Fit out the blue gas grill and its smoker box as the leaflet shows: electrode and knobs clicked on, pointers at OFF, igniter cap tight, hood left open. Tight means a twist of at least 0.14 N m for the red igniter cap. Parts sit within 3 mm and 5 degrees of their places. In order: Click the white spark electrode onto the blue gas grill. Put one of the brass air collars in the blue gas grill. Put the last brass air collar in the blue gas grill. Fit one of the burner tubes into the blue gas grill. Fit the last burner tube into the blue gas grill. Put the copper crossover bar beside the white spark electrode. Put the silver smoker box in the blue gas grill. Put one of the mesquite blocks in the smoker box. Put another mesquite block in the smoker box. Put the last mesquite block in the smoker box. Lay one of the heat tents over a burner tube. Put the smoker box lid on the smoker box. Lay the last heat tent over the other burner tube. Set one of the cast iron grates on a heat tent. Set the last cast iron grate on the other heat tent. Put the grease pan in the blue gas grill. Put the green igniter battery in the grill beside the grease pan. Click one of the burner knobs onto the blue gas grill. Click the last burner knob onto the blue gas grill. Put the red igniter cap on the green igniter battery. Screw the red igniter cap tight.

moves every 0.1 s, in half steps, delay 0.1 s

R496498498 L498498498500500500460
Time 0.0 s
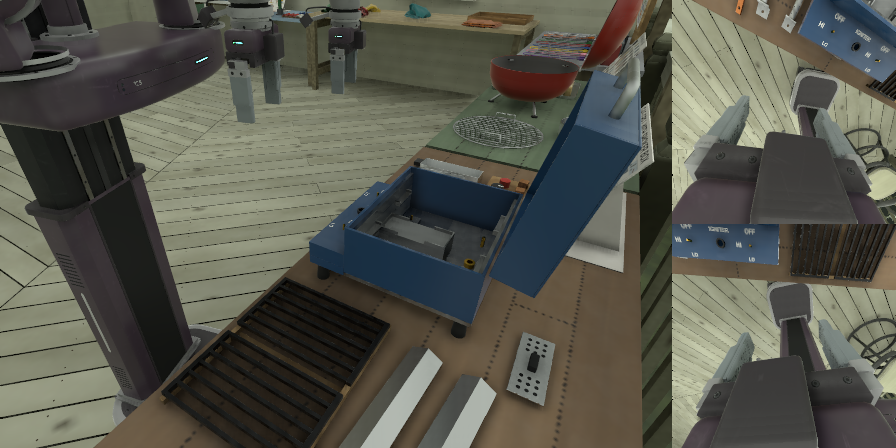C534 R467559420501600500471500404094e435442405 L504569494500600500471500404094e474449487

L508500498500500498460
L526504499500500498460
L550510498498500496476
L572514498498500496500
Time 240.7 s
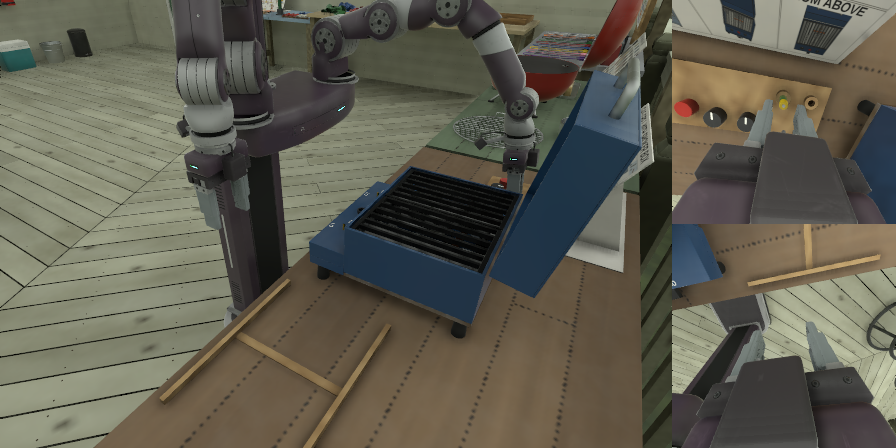C534 R451599398500600500448500415061e450479428 L614632474514599491448500415032e564525503

L500524502
L498522502
L498516502
L498508502
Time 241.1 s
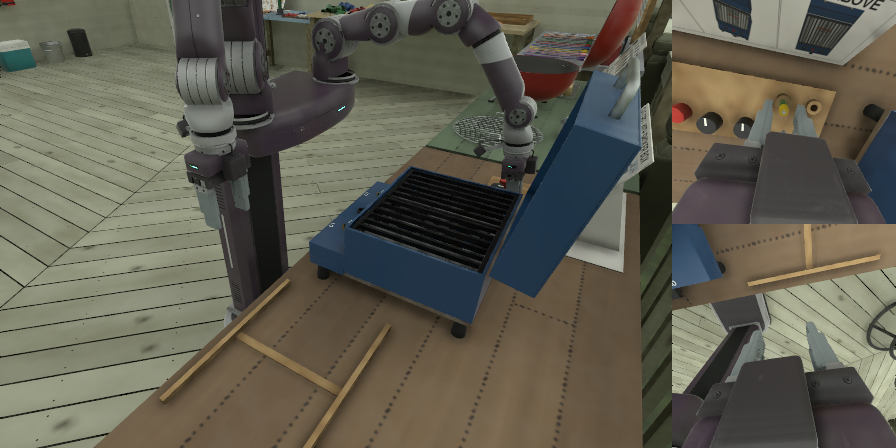C534 R451599398500600500448500415061e450479428 L615637474514599491448500415032e565529502

L500502502
hold
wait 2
L498498502500500500468
hold
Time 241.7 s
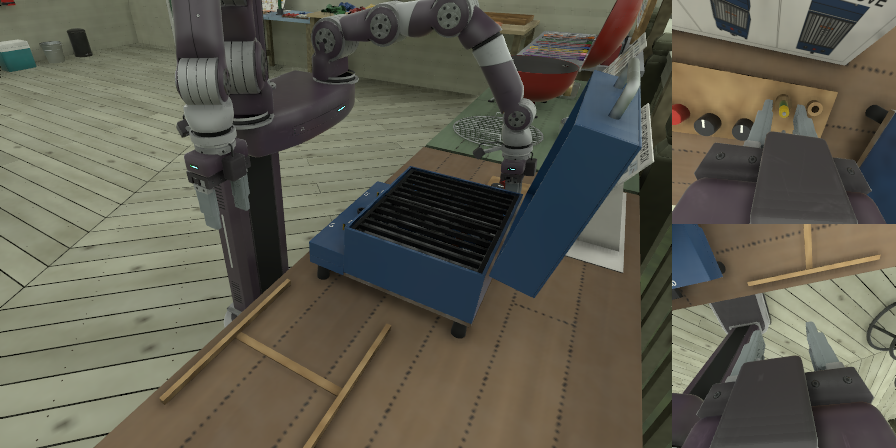C534 R451599398500600500448500415061e450479428 L615638474515599491448500415032e565530502

hold
hold
hold
hold
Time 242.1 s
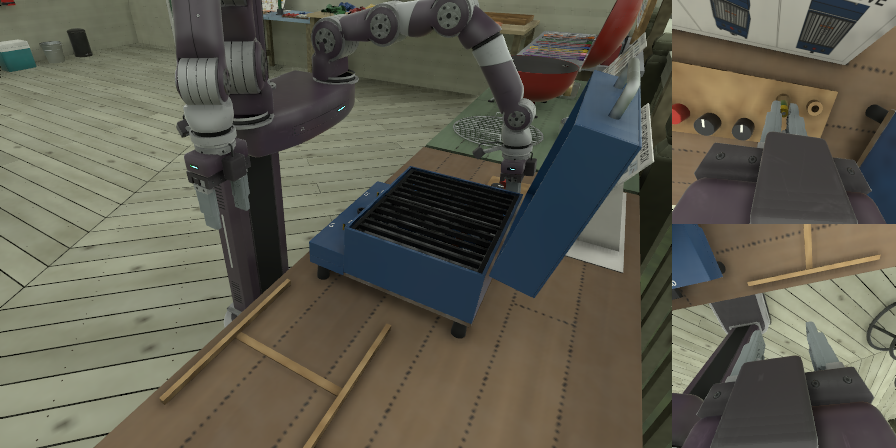C534 R451599398500600500448500415061e450479428 L614638474514599491448500415012e565530502

L500490502
L500480502
L500470502
L496462502
L482440505
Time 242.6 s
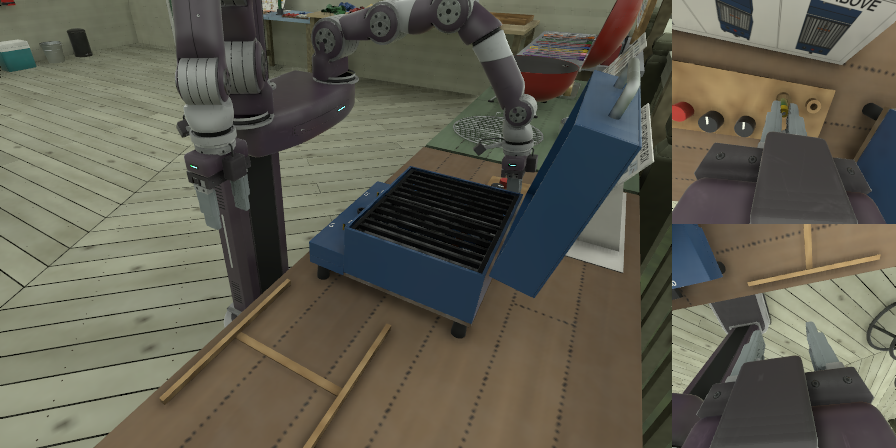C534 R451599398500600500448500415061e450479428 L615634474515599491448500415012e565527503

L464422509
L446416504
L432420496500498502500
L420432487
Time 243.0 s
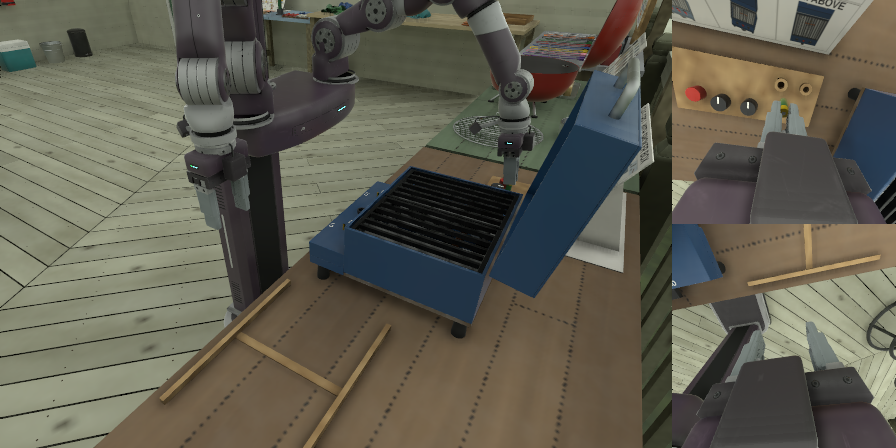C534 R451599398500600500448500415061e450479428 L608620474515598491448500415012e558512504

L413440481502498502500
L411444479502498502500
L409446477
L409448477500498502500
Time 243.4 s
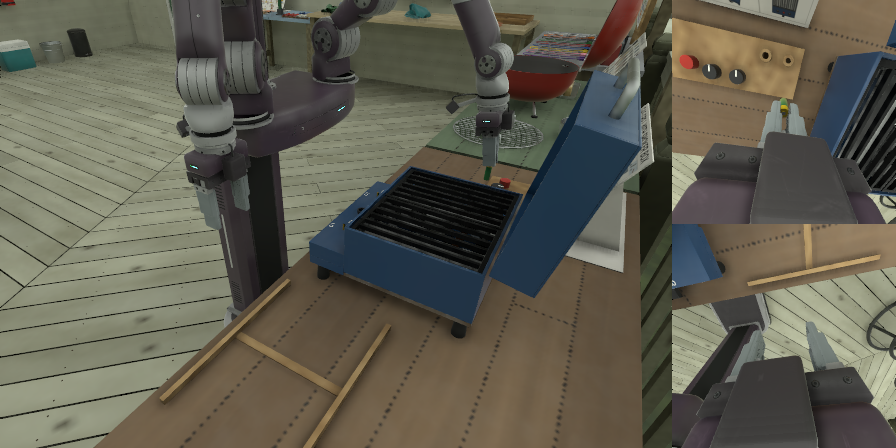C534 R451599398500600500448500415061e450479428 L590606470516598491449501414012e545497504

L407452475500496502500
L407456471500496502500
L405460469500496502500
L403466469
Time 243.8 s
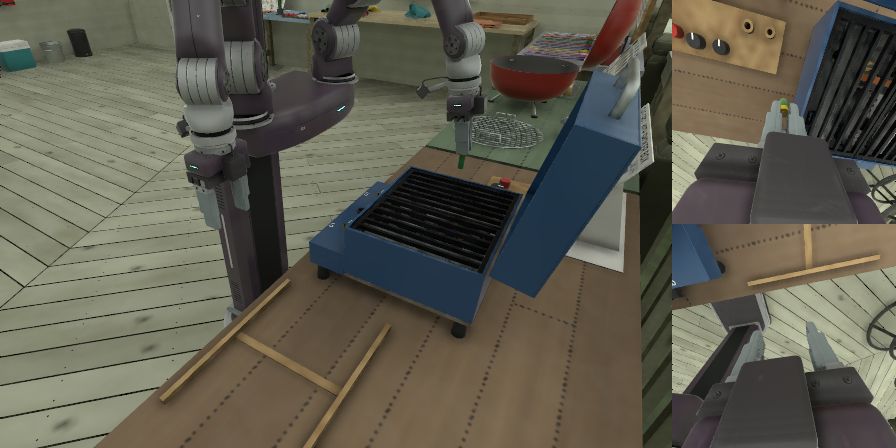C534 R451599398500600500448500415061e450479428 L571596464516598492452501413012e531487503

L403472467500496502500
L401482467500494502500
L401492467500496502500
L399504469500496502500
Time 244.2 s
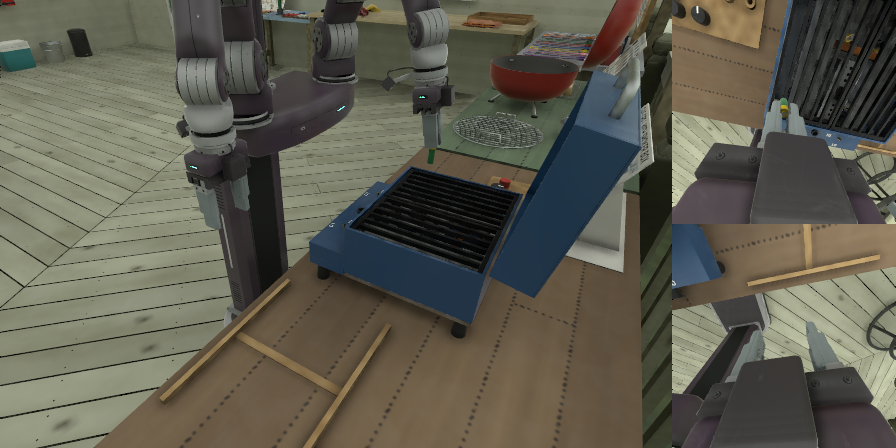C534 R451599398500600500448500415061e450479428 L551590456516598493455501411012e519483502

L399514471500494502500
L401524471498494502500
L405534471498494502500
L421550477
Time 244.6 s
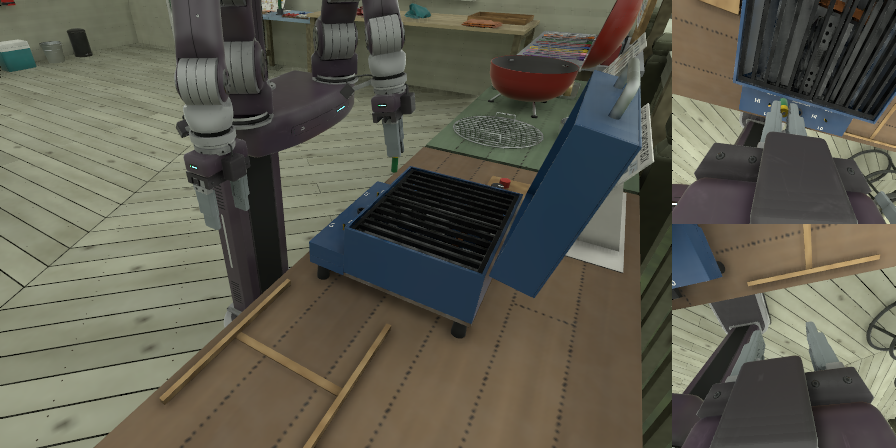C534 R451599398500600500448500415061e450479428 L527593448517598493459501409012e506485495

L437562484500498502500
L456558491
L474548495
L488534500
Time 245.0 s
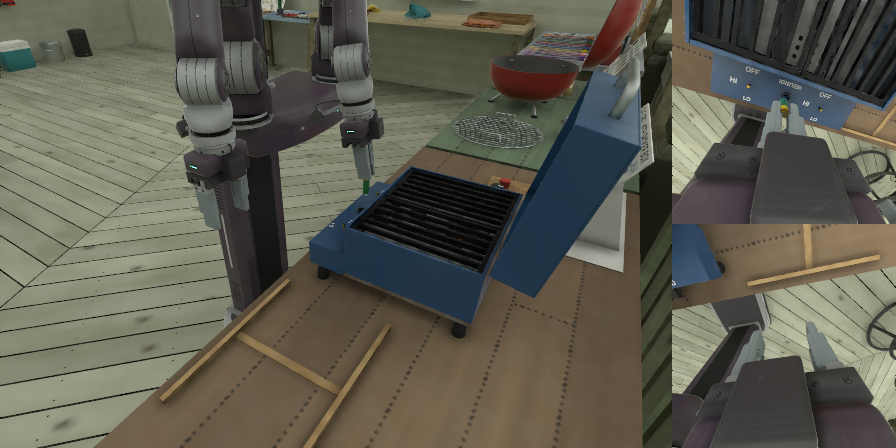C534 R451599398500600500448500415061e450479428 L515605444516598494460501408012e502492486

L496522502
L498510502
hold
L500500502
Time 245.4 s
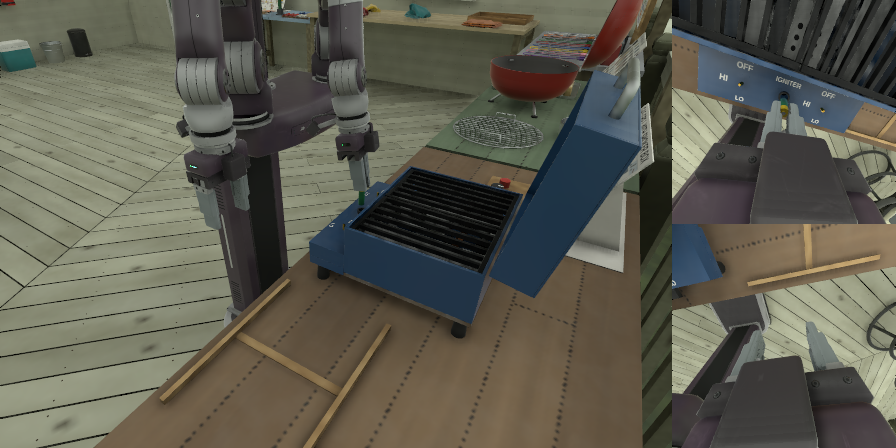C534 R451599398500600500448500415061e450479428 L514610444516598494460501408012e502494484

hold
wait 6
L502506500
L504510500
L504510500498500500500
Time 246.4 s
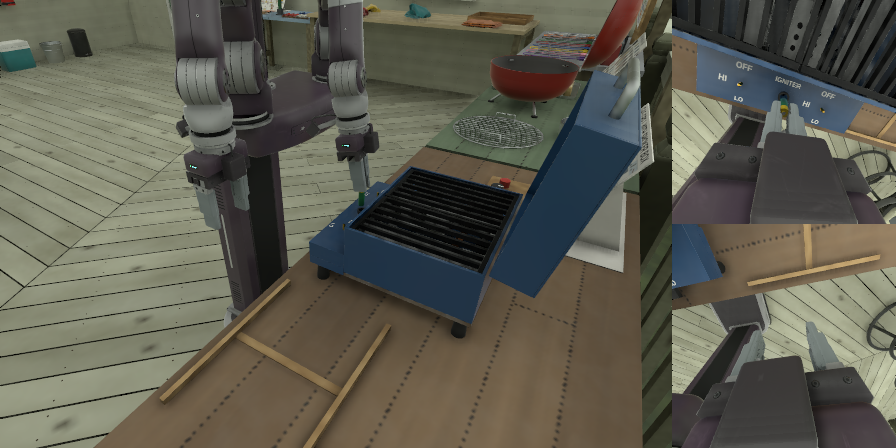C534 R451599398500600500448500415061e450479428 L514610443516598494460500408012e502495484

L502506502
L500504502
hold
hold
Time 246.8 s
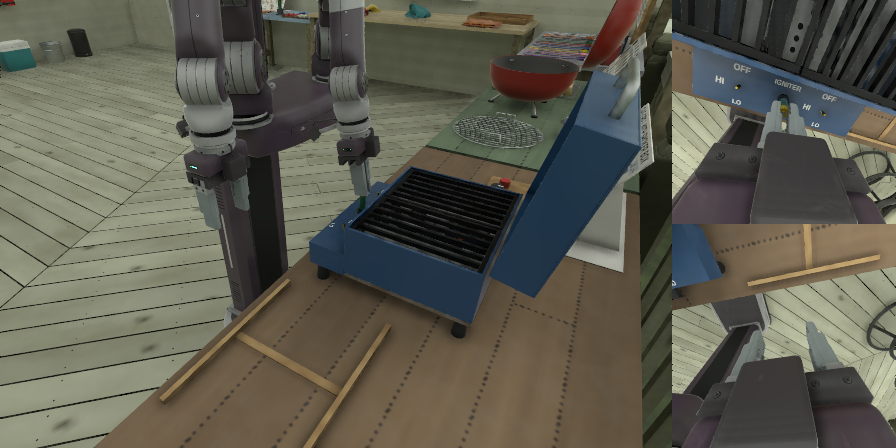C534 R451599398500600500448500415061e450479428 L515612443516598493460500408012e502496483

hold
hold
L500498504500500498500
L498500504
L498506502
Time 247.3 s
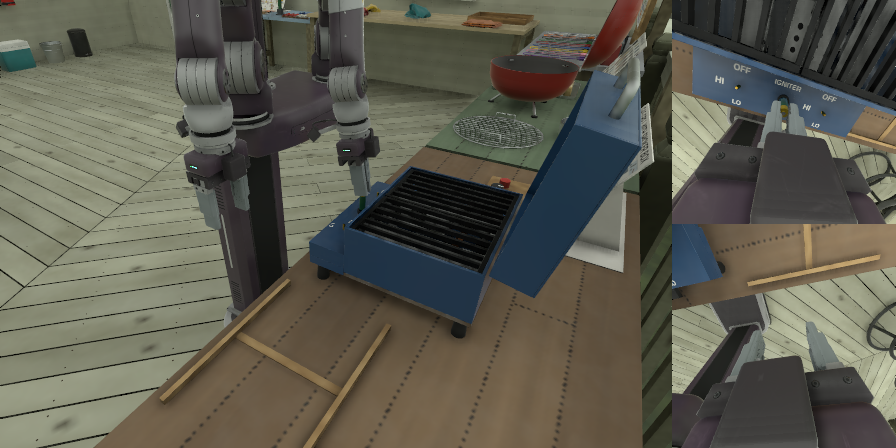C534 R451599398500600500448500415061e450479428 L515612443517598493460500408012e502496483

L500510502
L500508502
hold
hold
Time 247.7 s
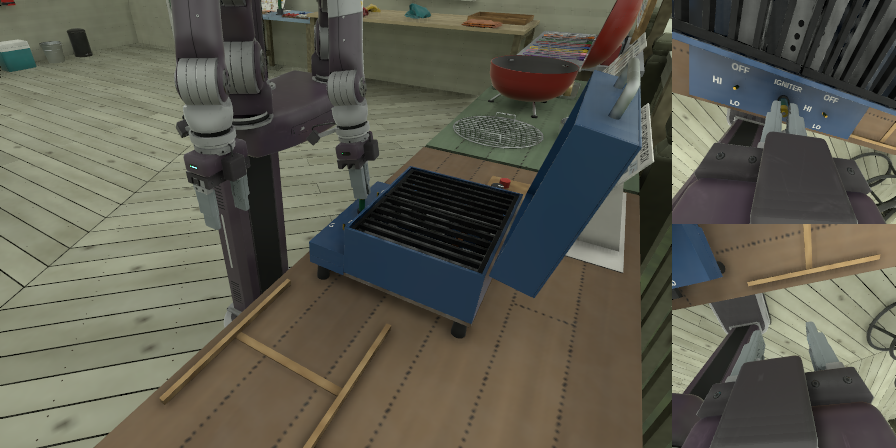C534 R451599398500600500448500415061e450479428 L515614443517598493460500408012e502497482

hold
L500512502
L500526502
L500532502
L500530502
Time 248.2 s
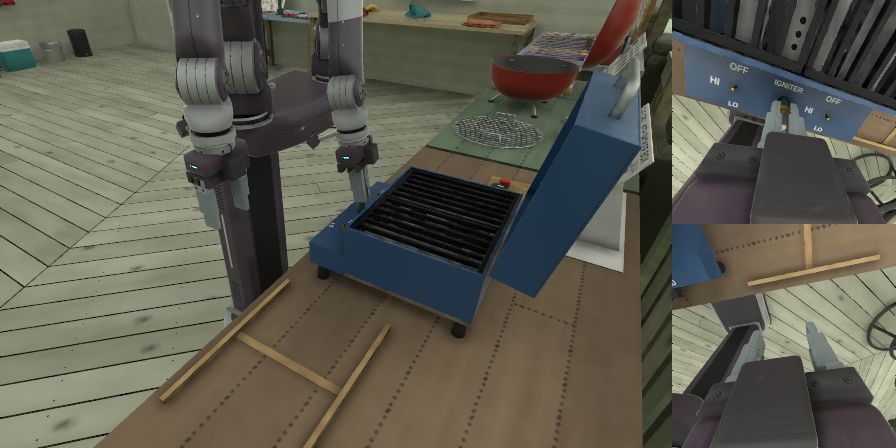C534 R451599398500600500448500415061e450479428 L515617443517598493460501408012e502499480

L500524504500500500500
L500516502
L500508502
hold
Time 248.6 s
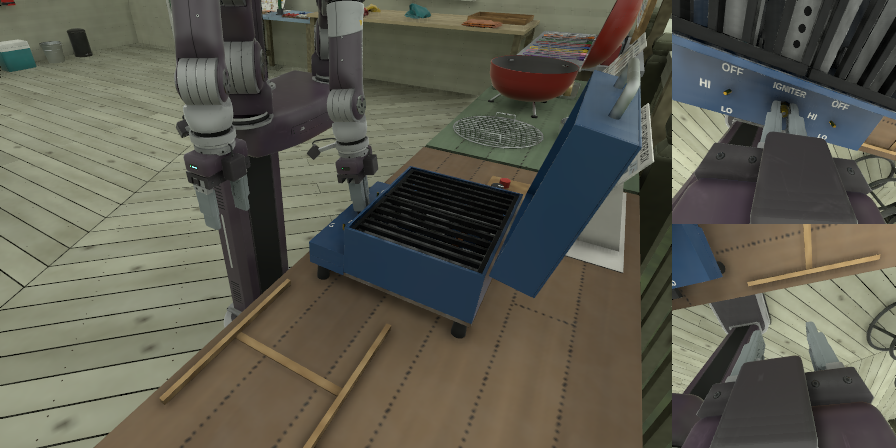C534 R451599398500600500448500415061e450479428 L515623443517598493460501408012e502504477

hold
L500500502500500500514
hold
hold
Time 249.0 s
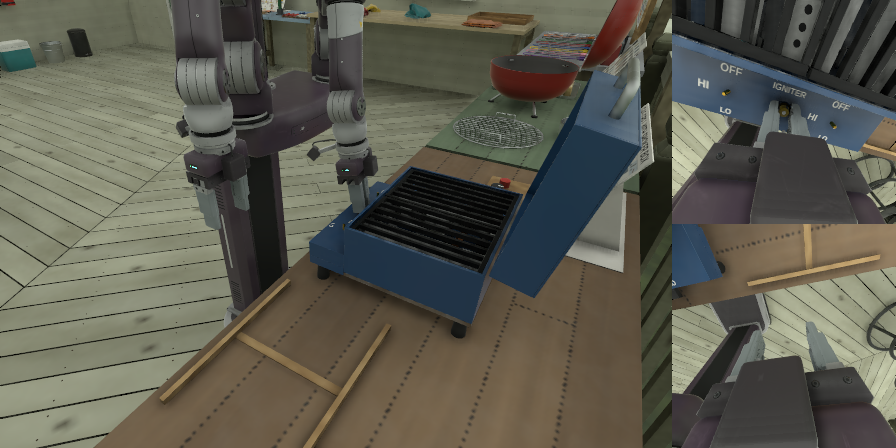C534 R451599398500600500448500415061e450479428 L515623443517598493460500408026e502504477

hold
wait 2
L500480502500500500508
L504460504
L516440515
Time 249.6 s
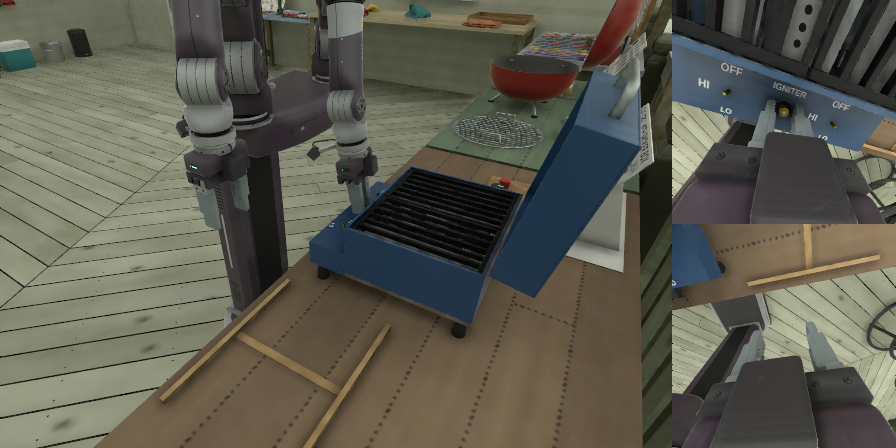C534 R451599398500600500448500415061e450479428 L515622443517598493460501408033e502503478

L529428525
L551432536
L568446546502500502500
L580460551
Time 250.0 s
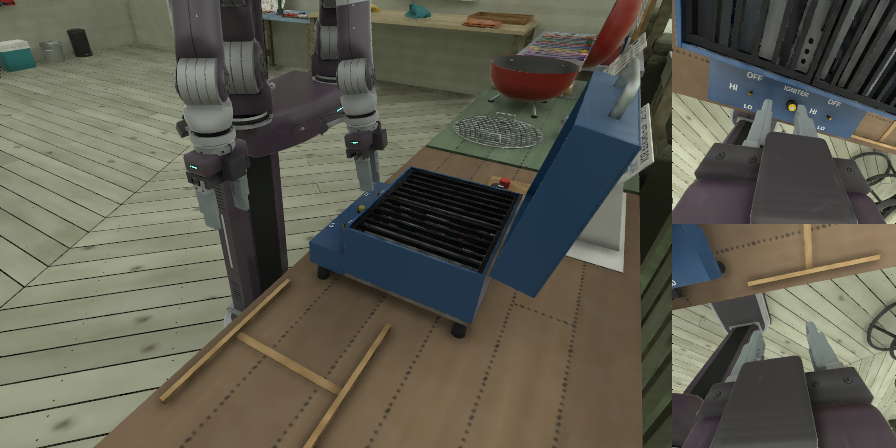C534 R451599398500600500448500415061e450479428 L521608448517598493460500408034e506492487

L586472553502498502500
L590482555504500504500
L592490555504502504500
L592500553502504504500
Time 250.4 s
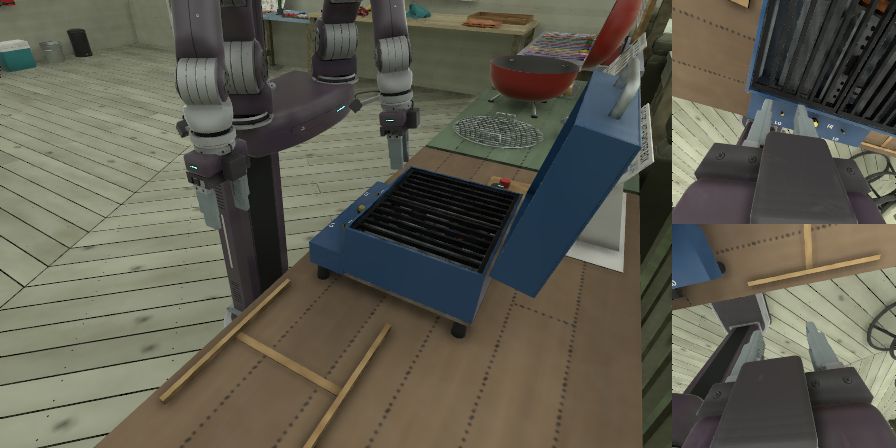C534 R451599398500600500448500415061e450479428 L539602459514599494460500408034e516486497

L592508549502506504500
L594516547504506504500
L594522547504508504500
L592526547504508502500
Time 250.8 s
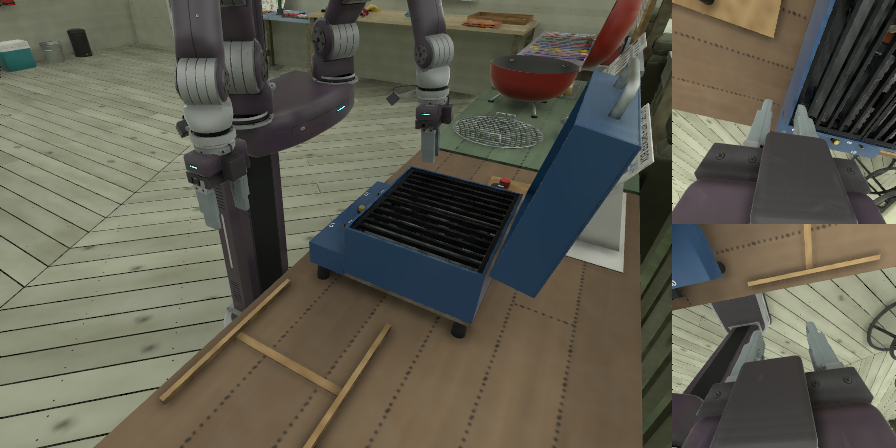C534 R451599398500600500448500415061e450479428 L558603470509599495456499410034e529488502

L590530547504508502500
L590532547504506504500
L591534545504506504500
L591536545504504502500
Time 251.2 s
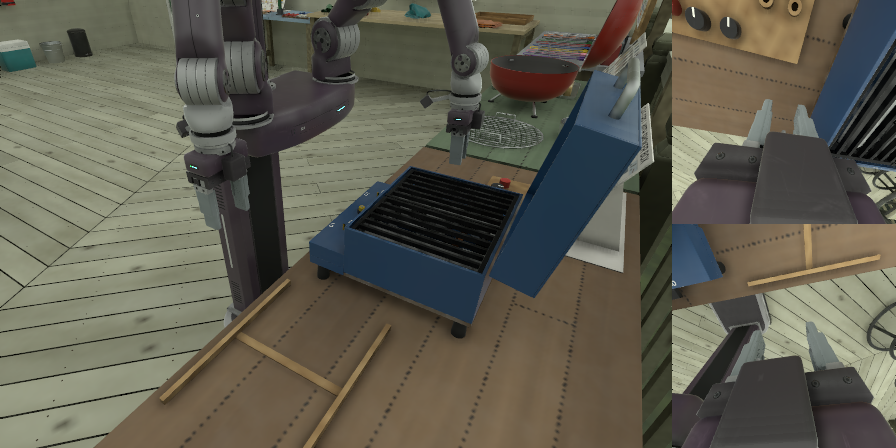C534 R451599398500600500448500415061e450479428 L577610479505600497451500413034e544495505

L589538545502504502500
L586540547502504502500
L584542547504504502500
L571554538
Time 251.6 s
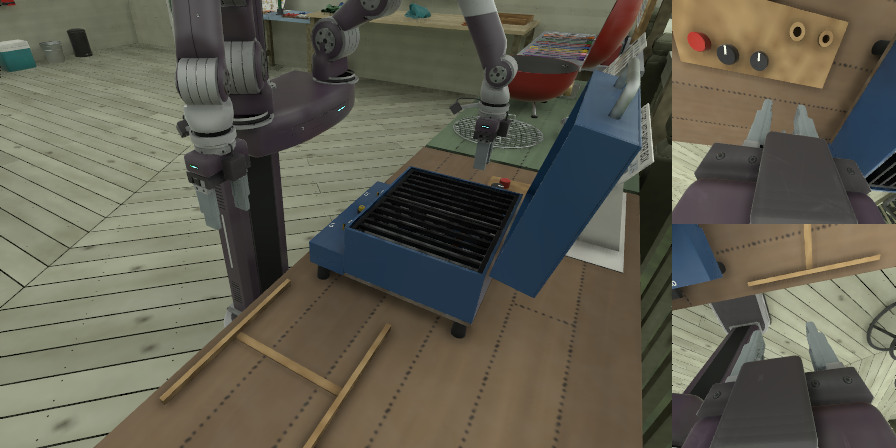C534 R451599398500600500448500415061e450479428 L596618489501600499448499414034e557506510

L553566530
L533562519500500498500
L518550511
L506534504
